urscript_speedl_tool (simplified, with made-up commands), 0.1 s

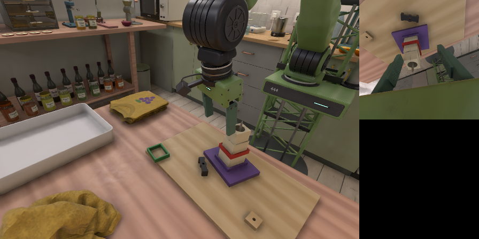R 117 274 405, 22 97 12, -47 0 88, 81. Base. Camera 437, 3 56 83, 100 -5 0

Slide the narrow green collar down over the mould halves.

speedl(in_tool([0.203, 0.135, 0.057, 0.00, 0.29, -0.11]), a=5)
rq_move(57)
set_base([0.000, 0.000, 0.00])
